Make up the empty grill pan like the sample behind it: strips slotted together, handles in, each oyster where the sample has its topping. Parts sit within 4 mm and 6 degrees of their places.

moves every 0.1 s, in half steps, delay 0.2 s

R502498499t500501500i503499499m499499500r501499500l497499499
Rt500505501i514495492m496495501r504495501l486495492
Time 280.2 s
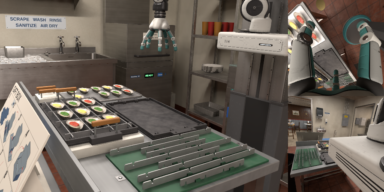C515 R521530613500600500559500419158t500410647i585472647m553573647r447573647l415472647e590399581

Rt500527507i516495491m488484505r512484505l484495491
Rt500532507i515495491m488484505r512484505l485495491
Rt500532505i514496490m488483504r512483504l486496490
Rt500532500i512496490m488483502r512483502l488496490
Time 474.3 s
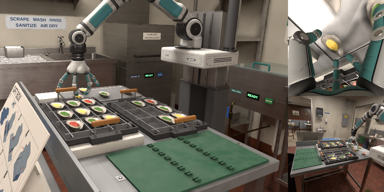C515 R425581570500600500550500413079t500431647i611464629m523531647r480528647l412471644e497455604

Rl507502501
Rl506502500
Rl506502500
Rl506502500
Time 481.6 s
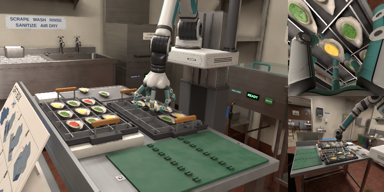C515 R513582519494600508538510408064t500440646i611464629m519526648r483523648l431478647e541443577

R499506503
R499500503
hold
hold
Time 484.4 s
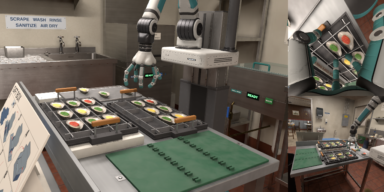C515 R499566559496600503545504411077t500430646i611464629m522530647r481526646l431478647e542425605

R451524637499494498500
R455542632501494497500
R461556611501496497500
R468558586499496498500
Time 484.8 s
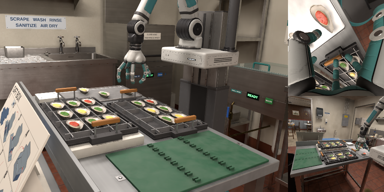C515 R489570588499600500549501413077t500430646i611464629m522530647r481526646l431478647e539422618

R482544554
R491526527
R496510509
hold
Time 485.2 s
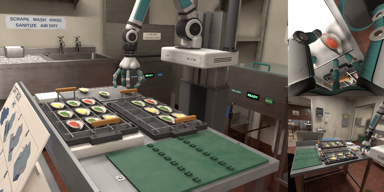C515 R484580604500600499551499414077t500430646i611464629m522530647r481526646l431478647e527426621

hold
hold
Rm501502500r499502500l492497500
Rl487496498
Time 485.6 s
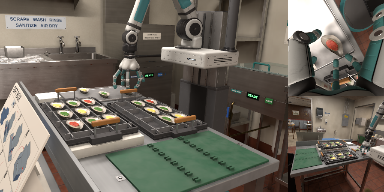C515 R484581604500600500551500414077t500430646i611464629m522530647r481526646l431478647e525427620

Rl487496497
Rl488496497
Rl491497498
Rl493498498
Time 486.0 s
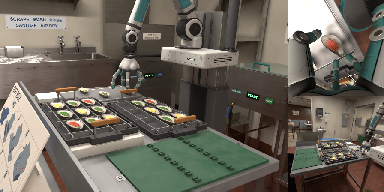C515 R484581604500600500551500414079t500430646i611464629m523531647r480528647l420474645e525427620

Rl493498498
Rl493498498
hold
Rl495498498
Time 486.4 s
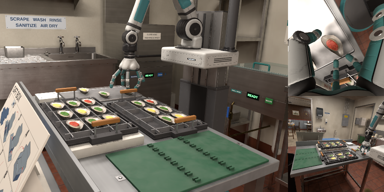C515 R484581604500600500551500414079t500430646i611464629m523531647r480528647l410471643e525427620

hold
hold
Rl506502504
Rl506502504
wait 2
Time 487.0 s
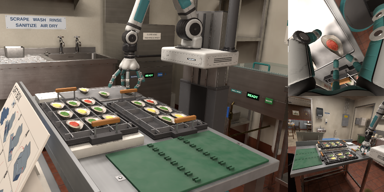C515 R484581604500600500551500414079t500430646i611464629m523531647r480528647l405469641e525427620

hold
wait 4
R501504502
R502510499
R502522499
